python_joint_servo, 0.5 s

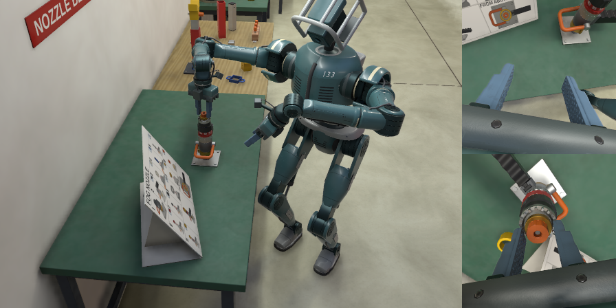R joints 105 55 -88 99 -80 102 -143, 461 -278 226, 2 -1 -100, -13 99 -1, 36. L joints 103 32 -89 90 -66 59 -20, 519 4 261, 16 -63 -76, -97 -25 0, 62. Torso joints 341. Base. Camera 1524 752 1114, -62 -52 -59, -64 77 -1
right.servo_j([1.831, 0.958, -1.542, 1.726, -1.399, 1.777, -2.489])
right.gripper.move(0.036)
left.servo_j([1.795, 0.565, -1.560, 1.578, -1.154, 1.032, -0.343])
left.gripper.move(0.062)
torso.move(0.341)
base.move(0.000, 0.000, 0.000)

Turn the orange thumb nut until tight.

right.servo_j([1.841, 0.962, -1.556, 1.725, -1.388, 1.767, -2.799])
